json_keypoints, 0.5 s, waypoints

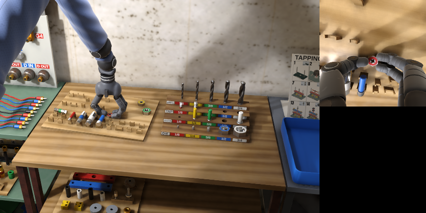R 410 -910 16, 0 1 -100, -72 -70 -1, 18, tips 0 -22 158, 15 18 160, -15 19 160. Base. Camera -827 -118 967, 64 -56 -53, -66 -76 1
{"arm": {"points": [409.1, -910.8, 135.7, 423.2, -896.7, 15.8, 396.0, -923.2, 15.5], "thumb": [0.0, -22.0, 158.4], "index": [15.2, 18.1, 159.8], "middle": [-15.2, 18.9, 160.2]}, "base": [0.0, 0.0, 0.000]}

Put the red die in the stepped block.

{"arm": {"points": [398.7, -916.6, 178.5, 407.4, -908.1, 58.6, 391.2, -923.7, 58.5], "thumb": [0.0, -17.2, 156.3], "index": [15.2, 14.1, 158.7], "middle": [-15.2, 14.1, 158.0]}, "base": [0.3, 0.3, 0.000]}
